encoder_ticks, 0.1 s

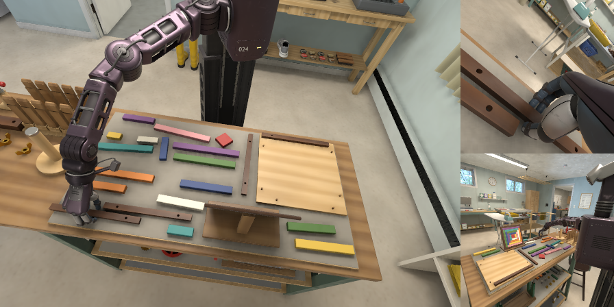R joints 78 65 -109 39 114 -30 -5, 515 -606 25, 0 0 -100, 90 -44 0, 22, tips 13 22 105, 20 56 105, 5 56 105, -8 34 55, -18 33 50. Torso joints 648. Base. Camera 841 -367 665, -53 26 -81, 32 94 9
2933,2782,802,2490,3349,1703,1993,22,13,22,105,20,56,105,5,56,105,-8,34,55,-18,33,50,648,0,0,2048

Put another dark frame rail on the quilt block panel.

2934,2782,802,2491,3349,1703,1994,15,12,26,105,20,51,105,5,51,105,-8,34,54,-18,33,50,648,0,0,2048
